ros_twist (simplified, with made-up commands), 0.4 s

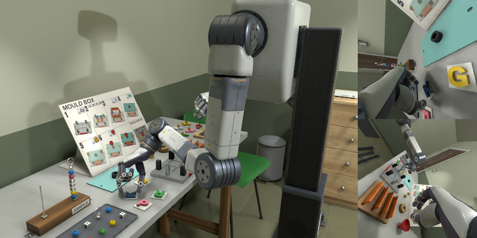R 395 -287 155, 50 27 -83, 5 94 33, 15, tips 15 32 125, 24 61 125, 6 62 125, -10 40 66, -22 39 60. L 400 230 36, -27 46 -85, -86 -51 0, 28, tips 15 -17 125, 15 -77 126, 6 -43 74, -10 -40 66, -21 -39 60. Base. Camera -198 970 574, 46 -83 -30, -87 -49 1

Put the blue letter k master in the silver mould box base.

right_twist: {linear: {x: 0.000, y: 0.000, z: 0.000}, angular: {x: 0.00, y: 0.00, z: 0.00}}
right_gripper: {position: 0.015}
right_thumb: {thumb_x: 0.000, thumb_y: 0.000, thumb_z: 0.000}
right_index: {index_x: 0.000, index_y: 0.000, index_z: 0.000}
right_middle: {middle_x: 0.000, middle_y: 0.000, middle_z: 0.000}
right_ring: {ring_x: 0.000, ring_y: 0.000, ring_z: 0.000}
right_little: {little_x: 0.000, little_y: 0.000, little_z: 0.000}
left_twist: {linear: {x: 0.000, y: 0.001, z: -0.062}, angular: {x: 0.00, y: 0.00, z: 0.00}}
left_gripper: {position: 0.027}
left_thumb: {thumb_x: 0.000, thumb_y: 0.000, thumb_z: 0.000}
left_index: {index_x: 0.000, index_y: 0.000, index_z: 0.000}
left_middle: {middle_x: 0.000, middle_y: 0.000, middle_z: 0.000}
left_ring: {ring_x: 0.000, ring_y: 0.000, ring_z: 0.000}
left_little: {little_x: 0.000, little_y: 0.000, little_z: 0.000}
cmd_vel: {linear: {x: 0.000, y: 0.000}, angular: {z: 0.000}}
